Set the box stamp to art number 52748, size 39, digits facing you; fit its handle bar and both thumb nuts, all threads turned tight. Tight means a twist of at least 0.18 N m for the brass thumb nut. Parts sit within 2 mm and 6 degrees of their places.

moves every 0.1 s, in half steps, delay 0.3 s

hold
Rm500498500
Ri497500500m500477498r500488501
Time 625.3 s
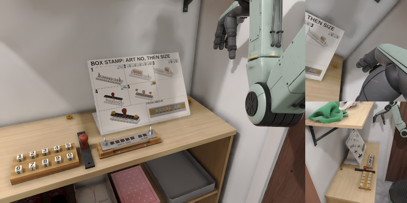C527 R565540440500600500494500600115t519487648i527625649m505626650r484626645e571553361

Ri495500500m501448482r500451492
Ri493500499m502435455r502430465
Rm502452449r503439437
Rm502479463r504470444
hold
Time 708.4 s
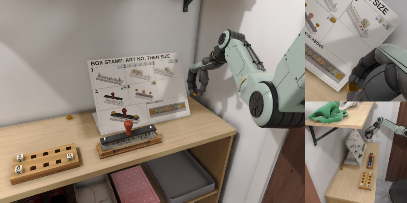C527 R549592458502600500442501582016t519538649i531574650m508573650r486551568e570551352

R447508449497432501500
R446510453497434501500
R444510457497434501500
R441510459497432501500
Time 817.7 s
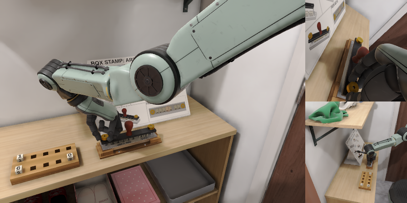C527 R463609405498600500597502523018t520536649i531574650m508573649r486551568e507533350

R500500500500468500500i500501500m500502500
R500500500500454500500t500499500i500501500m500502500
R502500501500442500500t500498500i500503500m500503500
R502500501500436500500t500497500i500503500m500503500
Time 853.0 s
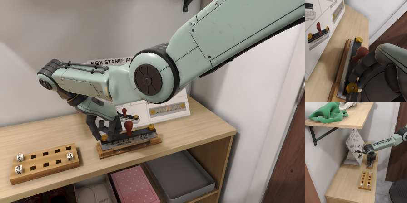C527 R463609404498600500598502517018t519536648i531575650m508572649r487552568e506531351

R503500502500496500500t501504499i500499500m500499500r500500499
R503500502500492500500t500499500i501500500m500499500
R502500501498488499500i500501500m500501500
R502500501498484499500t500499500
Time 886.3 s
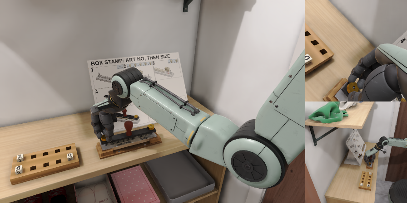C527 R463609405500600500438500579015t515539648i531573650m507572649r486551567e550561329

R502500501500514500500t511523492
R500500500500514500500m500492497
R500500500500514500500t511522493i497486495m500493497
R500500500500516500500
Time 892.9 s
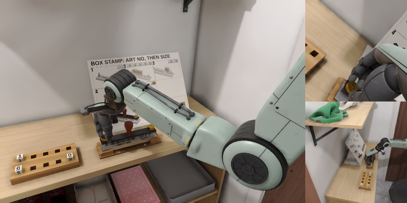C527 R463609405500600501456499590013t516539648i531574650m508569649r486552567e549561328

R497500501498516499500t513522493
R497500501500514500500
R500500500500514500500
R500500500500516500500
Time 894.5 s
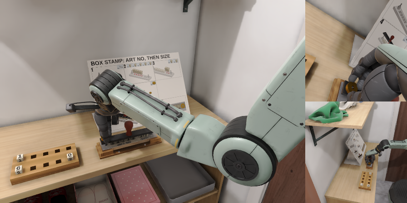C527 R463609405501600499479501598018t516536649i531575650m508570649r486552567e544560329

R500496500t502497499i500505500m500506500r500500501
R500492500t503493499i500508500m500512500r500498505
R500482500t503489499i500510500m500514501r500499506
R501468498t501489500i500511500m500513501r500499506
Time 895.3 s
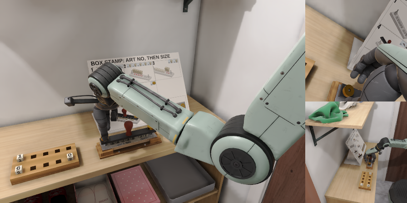C527 R463601405500600499479501598049t519522648i531590650m508590650r486550575e544560329

R521446454
R513468471499502497500
R506486487
hold
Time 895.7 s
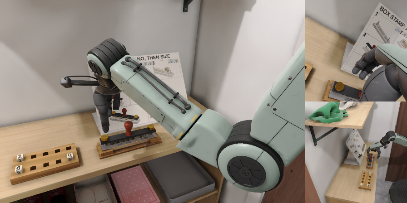C527 R467585396499600501482499598070t519512648i531601650m508600650r486548579e547561326

hold
R500500500500500500500
hold
hold
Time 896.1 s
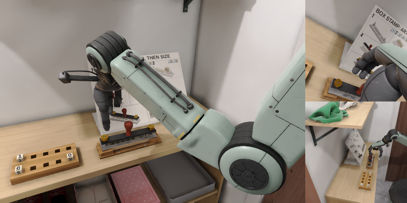C527 R468584394500600500482500598070t519511648i531601650m508601650r486548580e546561325

hold
hold
hold
hold
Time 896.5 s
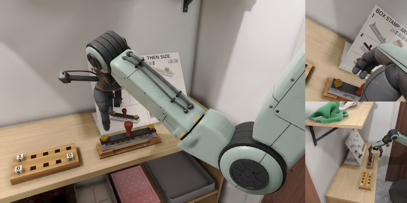C527 R468584394500600500482500598070t519511648i531601650m508601650r486548580e546561325

hold
hold
hold
hold
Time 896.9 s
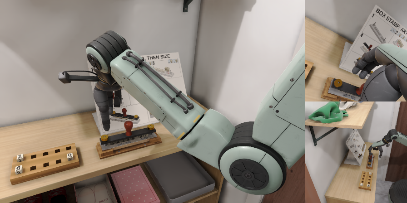C527 R468584394500600500482500598070t519511648i531601650m508601650r486548580e546561325

hold
hold
hold
hold
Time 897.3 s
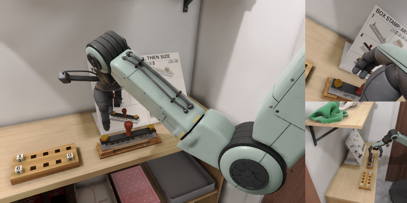C527 R468584394500600500482500598070t519511648i531601650m508601650r486548580e546561325

done
